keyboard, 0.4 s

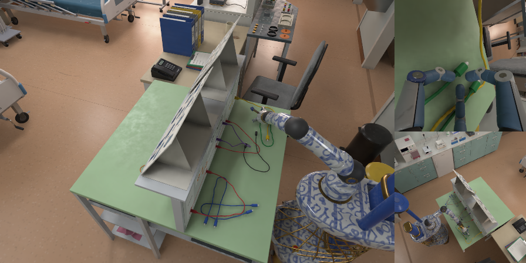R 419 1157 1144, 7 69 72, 90 -36 26, 22, tips 0 -19 132, 16 9 132, -16 9 132. Base. Camera 1185, 0 75 66, 100 0 0

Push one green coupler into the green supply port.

> a2 f7 w4 e1
